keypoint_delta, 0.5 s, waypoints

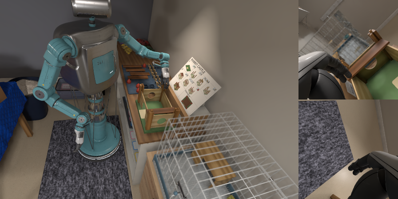R -376 1042 648, -55 83 12, 34 35 -87, 96, tips 15 -12 123, 21 106 124, 4 106 125. L 224 713 1015, 7 98 -18, -24 19 95, 58, tips 15 -11 124, 21 -83 125, 4 -84 125. Base. Camera 1774, 10 65 75, 99 -15 0

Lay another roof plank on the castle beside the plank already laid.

Rt500500500m500500500 L476517658491497520494507510t500500500i500500500m500500500 B500500500
